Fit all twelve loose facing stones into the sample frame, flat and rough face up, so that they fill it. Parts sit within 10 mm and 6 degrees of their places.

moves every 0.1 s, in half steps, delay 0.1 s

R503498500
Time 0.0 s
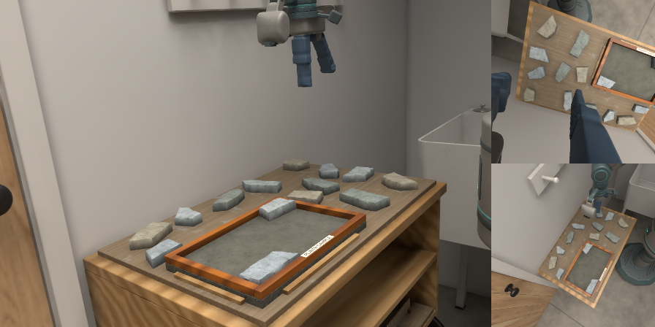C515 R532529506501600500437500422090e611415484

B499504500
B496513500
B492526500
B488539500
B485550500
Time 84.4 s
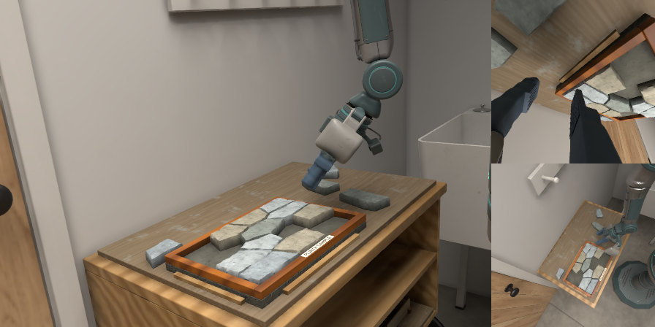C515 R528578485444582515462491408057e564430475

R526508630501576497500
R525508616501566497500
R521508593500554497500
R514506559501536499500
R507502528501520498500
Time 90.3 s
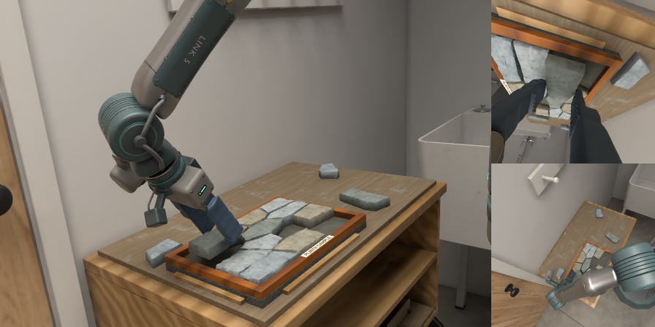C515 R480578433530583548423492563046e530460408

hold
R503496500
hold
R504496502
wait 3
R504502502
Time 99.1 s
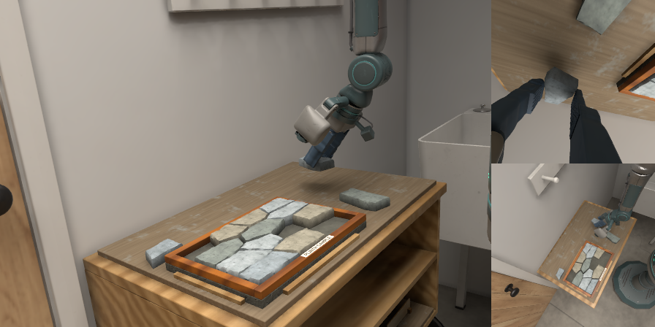C515 R531575505447582524450493414049e573428481

R478498386498414501500
R480498386497414499500
R481500385500414500500
R480502386500414500500
R483504384500414500500
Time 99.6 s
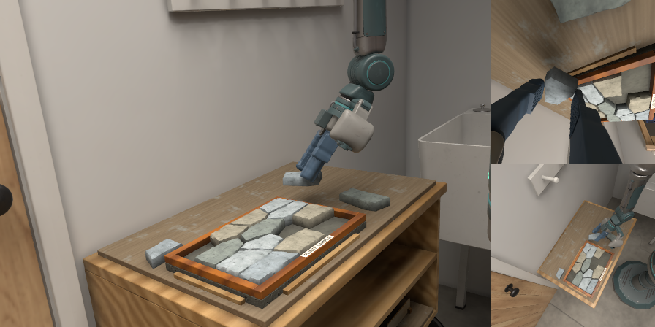C515 R525576477445582481522492403049e570429479

R484506388500414500500
R486508388500414500500
R486508393500416500500
R489508407500426500500
R492506424500440500500
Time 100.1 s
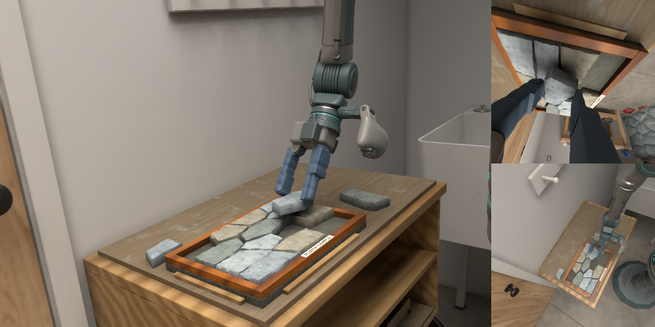C515 R522578450472582450581492442049e558433469

R496504451500462500500
R498500475500480500500
R500500493498492501500
R501498497
hold
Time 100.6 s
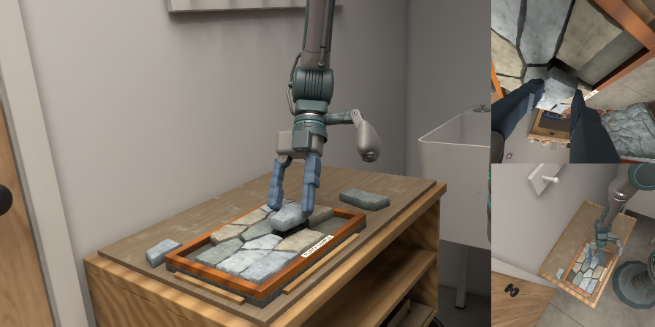C515 R521579443482581445590491458049e554435465

R502496499501500502500
hold
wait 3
R503498501
R504498503
hold
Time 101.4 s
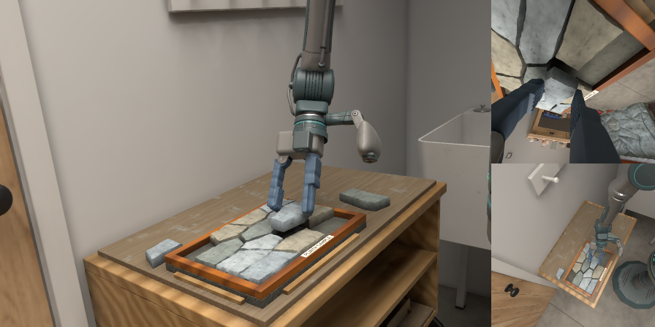C515 R521579443482582445591492458049e554435465

hold
R502496499
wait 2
R505500502
R506504503500502500500
R506504503
R504504503
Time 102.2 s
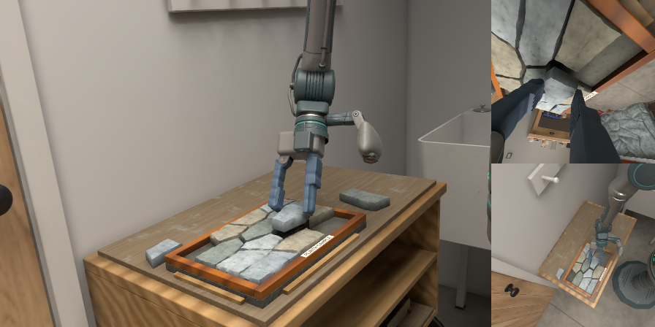C515 R521580444482582445590492458049e554435466

R503508501499500503500
R503512501500500504500
R504514498503500510500
R504512498507500512500
R505510497506502511500
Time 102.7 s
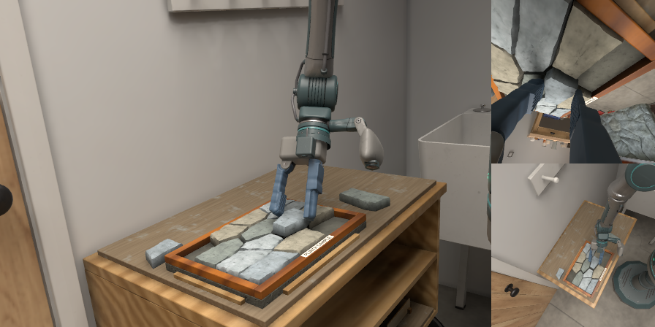C515 R522583444479581445590495458049e554438467

R504506500505502506500
R504502500504502505500
hold
hold
R503496501500500500500
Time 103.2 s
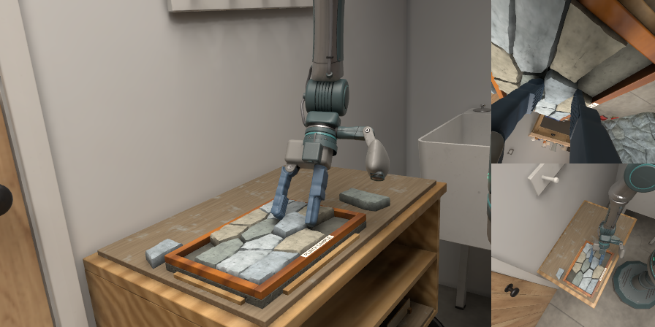C515 R522585444474582449590502457049e553438468

hold
hold
R503498501500500500510
R502496499500500500507
R502486499
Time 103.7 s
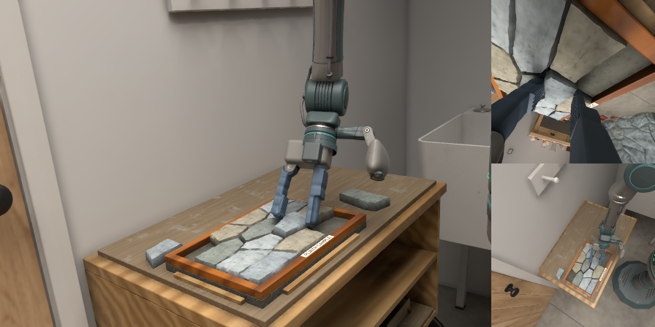C515 R522585444474582448591502458053e553438468

R502472499
R497464499
R488464499500502500494
R462472497499504498500
R432482496497506497500
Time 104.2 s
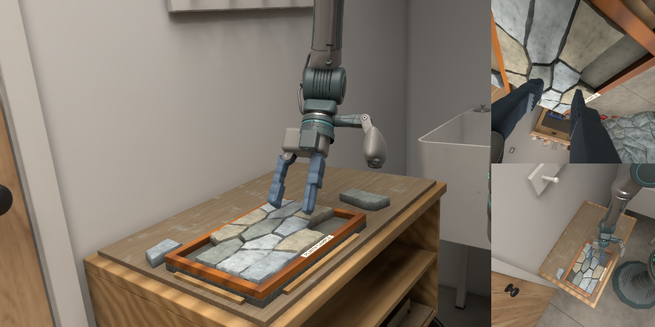C515 R519578444473582449590502456050e555432465

R400492494496508495500
R378498493496510495500
R366504494495512496500
R361506493494514497500
R363508494493516497500
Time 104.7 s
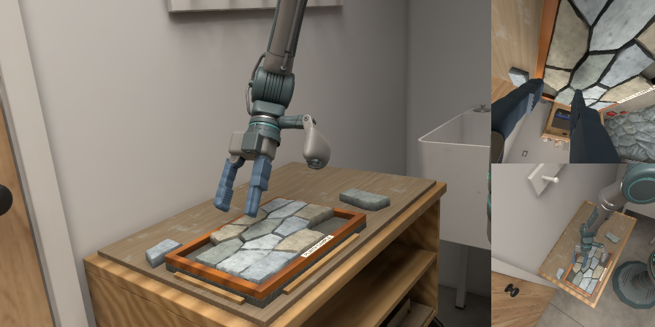C515 R488578442473581448586495449050e546441457

R367508494493514497500
R383508494496512498500
R405508497496510498500
R440504499497508500500
R472502500
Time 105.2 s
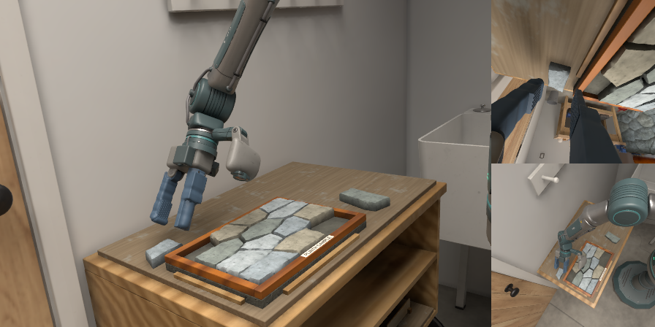C515 R461581441472580447580489441050e538457452

R493498501
R498498501500502503500
hold
hold
hold
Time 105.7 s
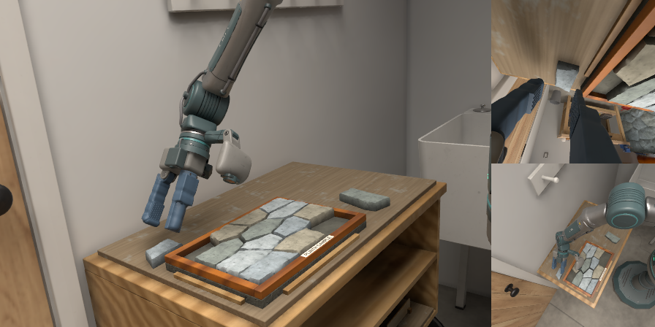C515 R459581441470579447580490440050e538458452

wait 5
R500504494
R497514487
R493526480
R489528478
R491526481
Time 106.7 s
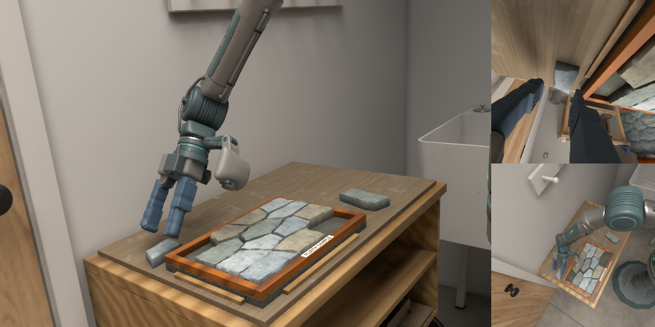C515 R458585438470579447580490440050e536462451

R492518488
R496510493
R497504497500500500460
R500498500500500500460
R501496502501500502460
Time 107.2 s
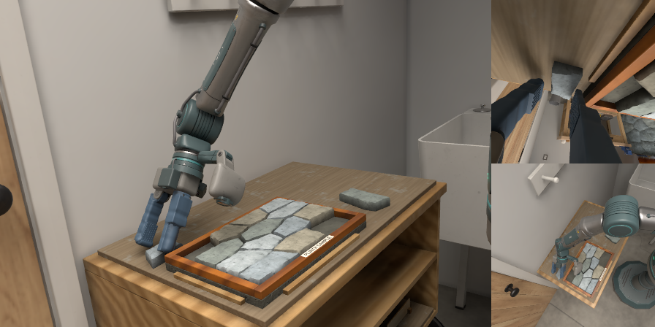C515 R455589436470580447580490440048e535466449

R503496500500500503460
R503494500
R506480500
R503464500
R503448500
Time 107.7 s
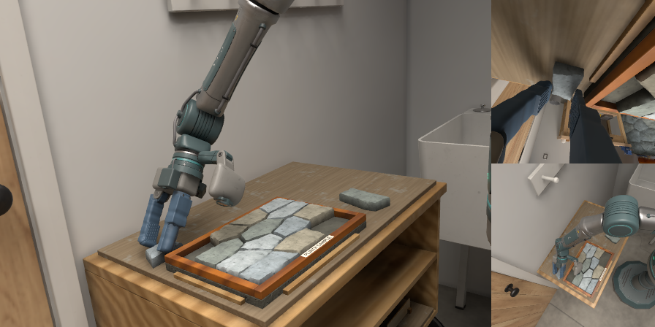C515 R455587436470579447580491440037e535463449

R503444500
R503446500500504500500
R503454500500510500500
R503468500500524500500
R503480500500542500500
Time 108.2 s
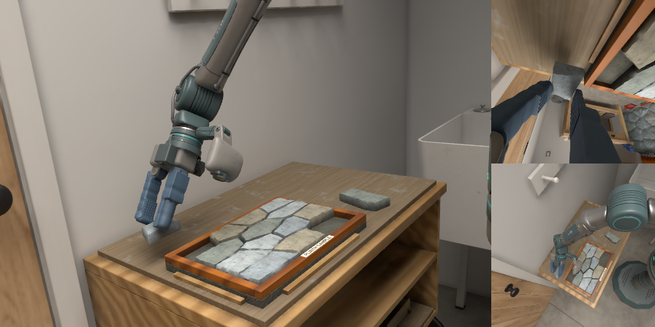C515 R455576436467579449577491436037e538452448

R504490501500558500500
R505494504500566500500
R507496504500566500500
R509498504500562500500
R511498506500558500500
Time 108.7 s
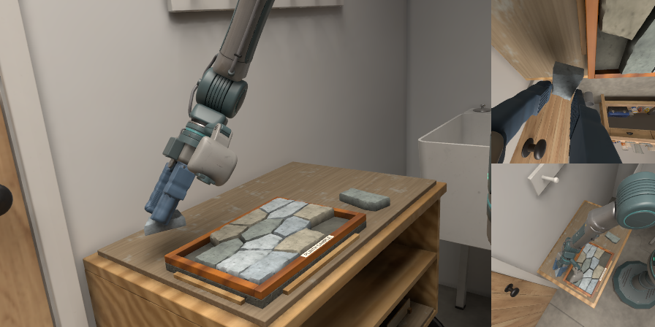C515 R456574437446580472535491407037e539441440

R511496505498554501500
R510496503498550502500
R510496504500548500500
R510496505500548500500
R513496504500548500500
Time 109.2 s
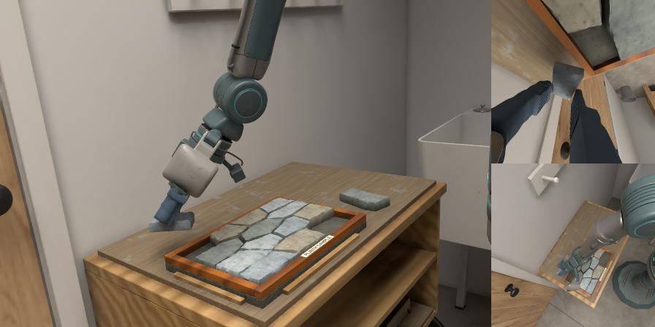C515 R458575438439580498491490401037e539437431

R513496505500550500500
R512496505500550500500
R513496505500550500500
R514498506501552502500
R516496507503554501500
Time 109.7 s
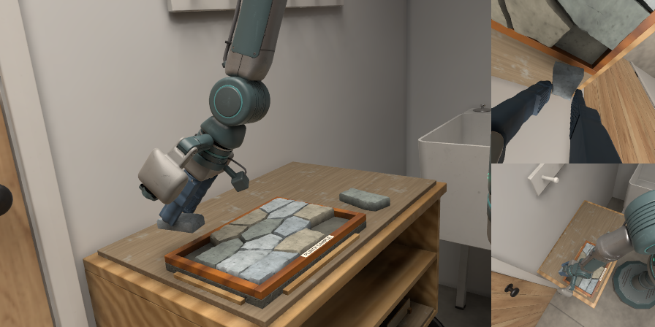C515 R460574439444580523451490414037e538437420

R518496504502556499500
R517496504500560500500
R517496505500566500500
R521498505500572500500
R523502504500580500500
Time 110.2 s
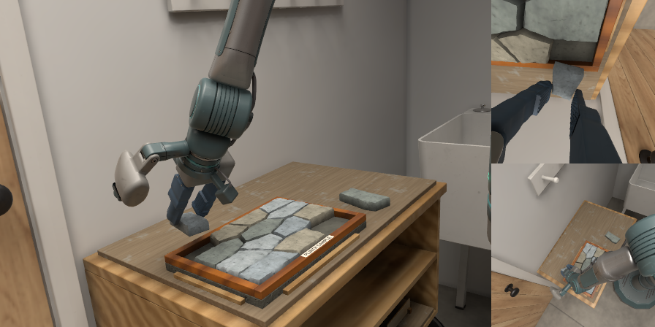C515 R464574440463580548414491450037e536442410

R525504503499586502500
R525506500500590500500
R526506498500592500500
R526508496500592500500
R523508494500582500500
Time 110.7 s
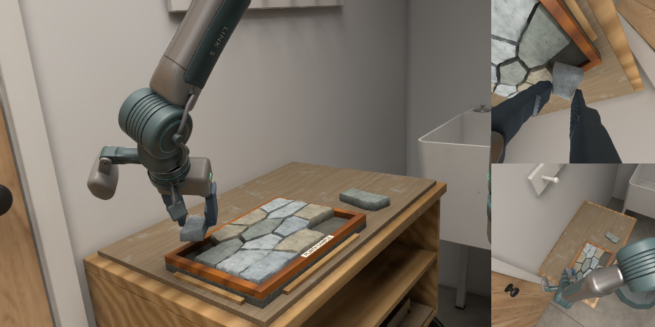C515 R469576440508579560403491524037e531459407

R520506496500566500500
R515502498500540500500
R509500498500520500500
R504498499500508500500
hold
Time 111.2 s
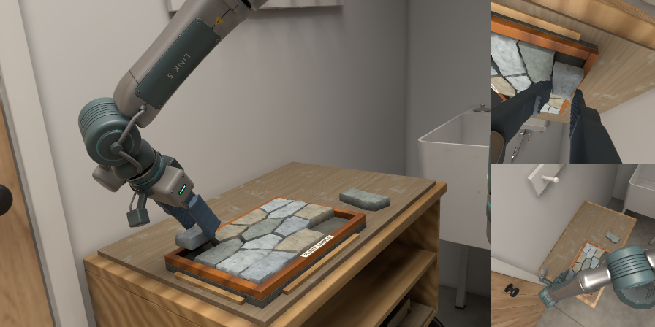C515 R472578439532579552422491562037e529471410

hold
hold
R504502502
R504510502
R504514502
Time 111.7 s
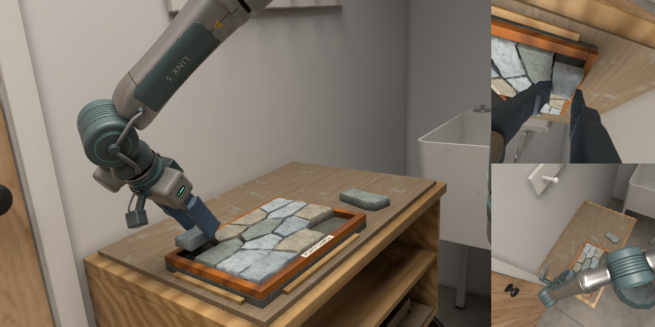C515 R472579439532579552422491562037e528472410

R503510500
R503504500
R506502500
R504502502499500499500
R504504502496500496500
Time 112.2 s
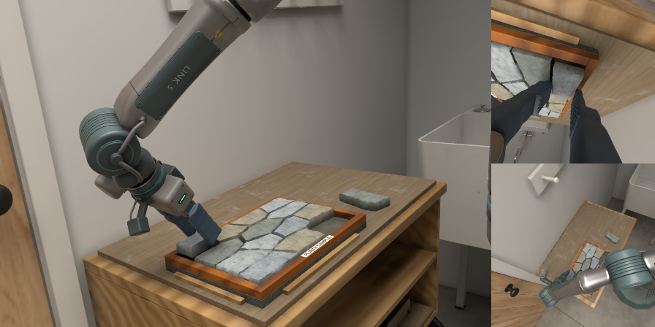C515 R472582439532579551422492562037e528474410

R501506501495500491500
R501508501492500488500
R501508502491500489500
R501504502492500494500
hold
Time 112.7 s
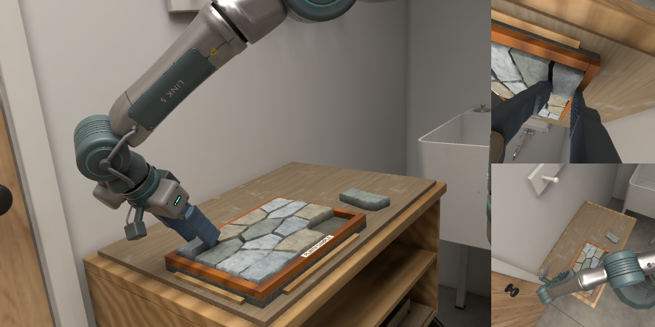C515 R471584440539580546422502562037e528483412

R503498500499500498500
hold
hold
hold
R504496499500500500510
R503494500500500500507
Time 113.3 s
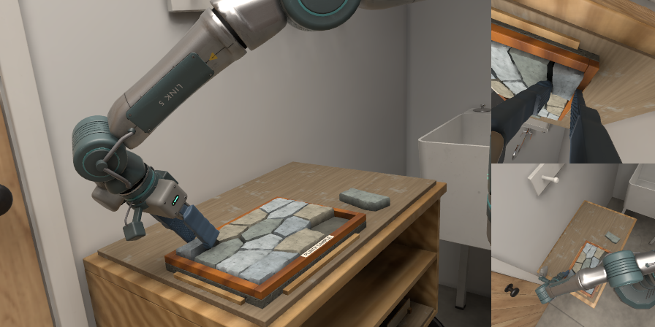C515 R471585440540579546422503562037e528485413

R503484500
R506472501
R510464503
R515462506500496500515
R531470517501490502500
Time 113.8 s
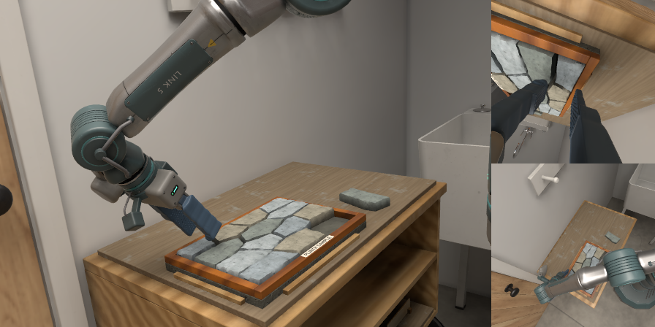C515 R472579440539579546421503562045e528478413

R550480527500482503500
R572488539500472503500
R584492547498462504500
R594496551499454505500
R597498554498448505500
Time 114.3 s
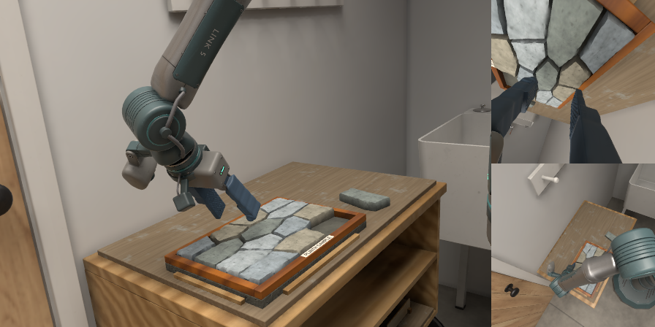C515 R489576450522581555407500538059e533449415

R599498552497446503500
R600498552497450503500
R601498552497456503500
R601500551496460502500
R601500550496464502500
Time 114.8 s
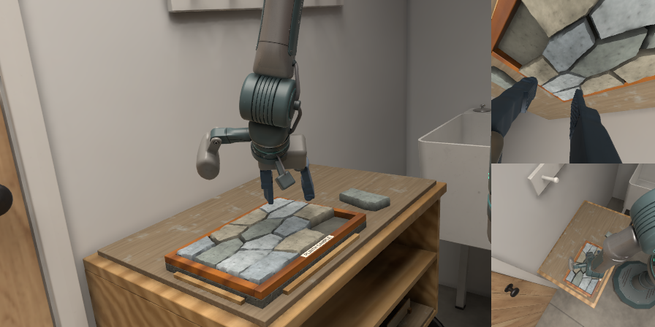C515 R513577463495583556400497496059e541431425

R602500551498466502500
R599504551498466500500
R599506550498464500500
R598510551496460501500
R597510547495458503500
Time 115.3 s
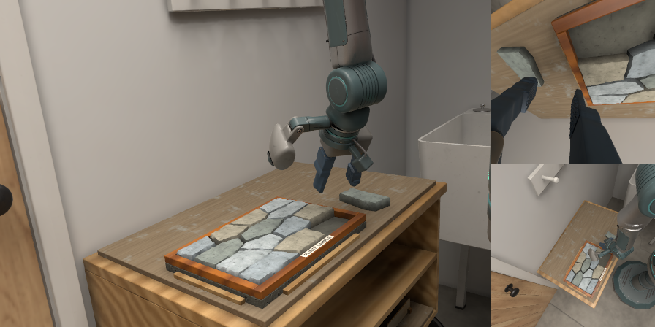C515 R538578476477584549406495465059e548429447

R586510541495460503500
R569508532496466500500
R546506520497476501500
R525502509500488500500
R509500501500496500500
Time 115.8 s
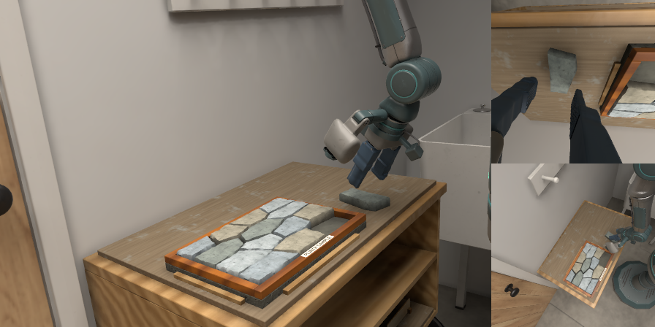C515 R554580483465585539418492443059e559433472

R503498499500498500500
hold
hold
hold
hold
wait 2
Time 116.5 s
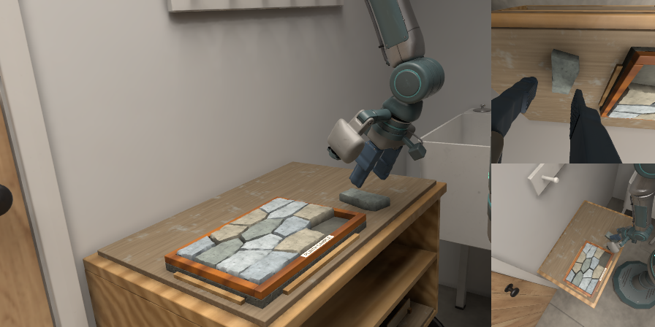C515 R554580484465585538419492442059e560433472

R499500497
hold
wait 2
R498508503
R494520506
R489530510
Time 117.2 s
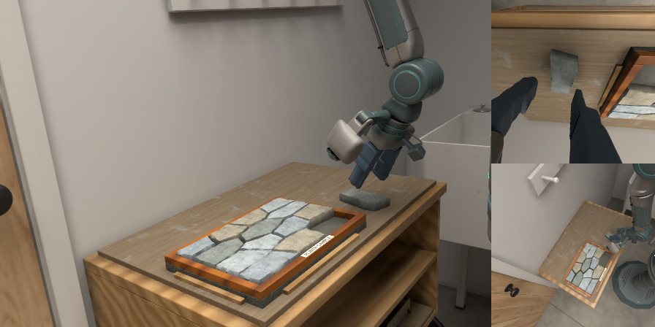C515 R553582484465585538419492442059e559435473

R487532513
R490528512
R494522510
R498512506
R502504504500500500460
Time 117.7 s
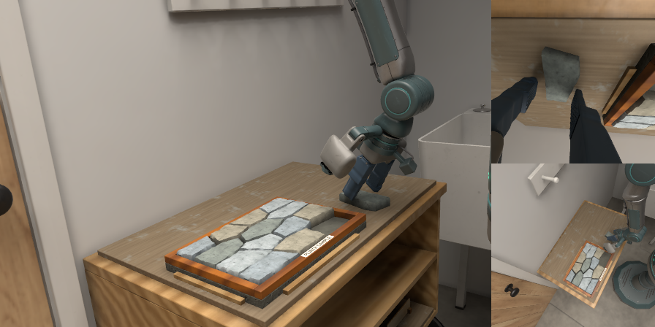C515 R550589487465585538419492443059e557442476

R504500500500500500460
R503498499500500500460
R501498498500500500490
R501496498500500500490
R501482498500500500490
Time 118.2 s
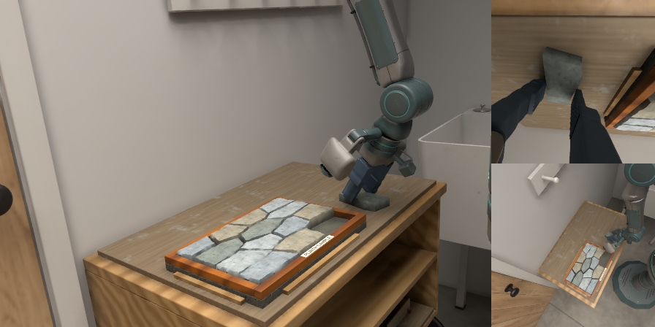C515 R550590487465585538419492443046e557442476

R501466498
R501450498
R501444498500502500500
R498444492500512500500
R492452486500524500500
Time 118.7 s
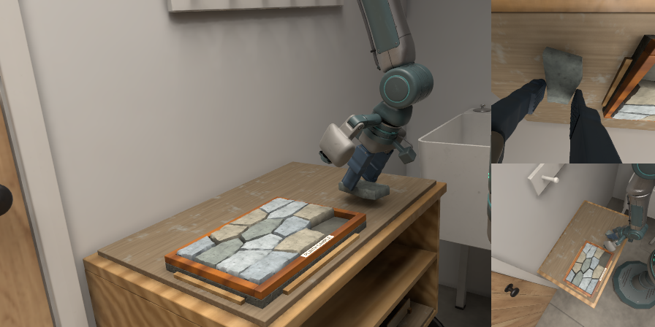C515 R550580487465586538418492444046e561430471

R484470472501542498500
R476484463501558498500
R471494455502566501500
R473496450502566501500
R474498449500562500500
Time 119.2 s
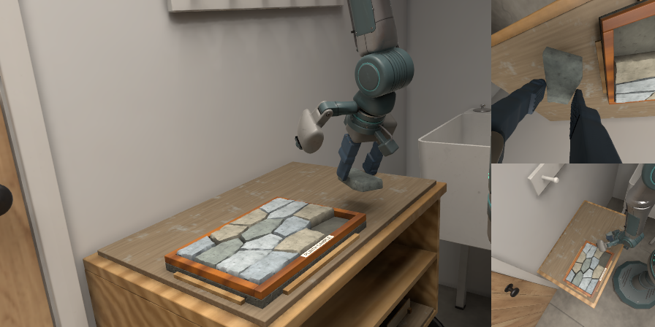C515 R546575481483586549403492479046e553425451

R472500449500558500500
R473502449500554500500
R474506450500554500500
R477506450498556500500
R478508451498558501500
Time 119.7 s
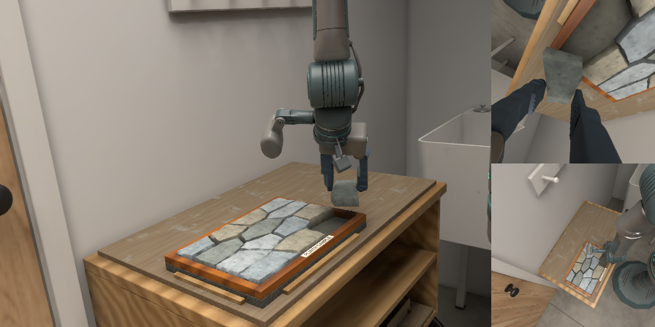C515 R538576467512585551406493534046e544428430

R480506454498554501500
R484506463500548500500
R492502476500534500500
R499502487500518500500
R503500494499506501500
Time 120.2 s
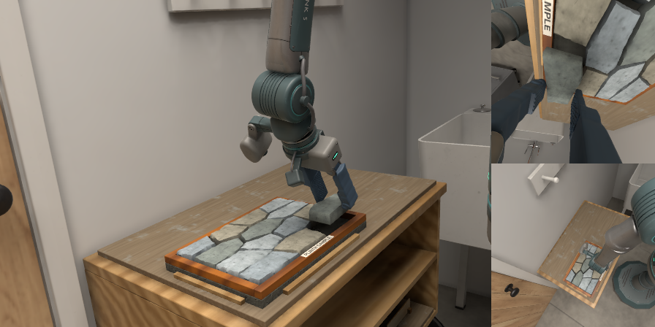C515 R533578457530585543426493567046e541432426

hold
hold
R501496501500502500500
hold
R503496500500500500500
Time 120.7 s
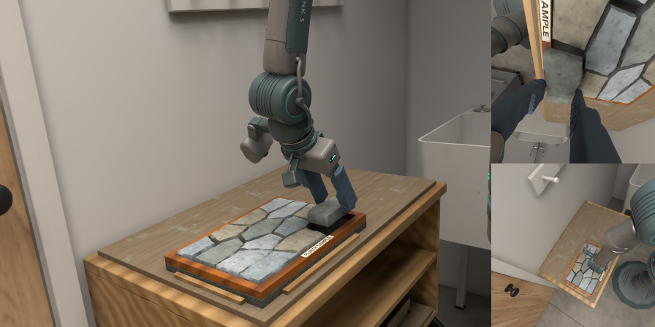C515 R533579457531585542428492569046e541432427

hold
hold
R504504501501500499500
R506510503504502498500
R504514501
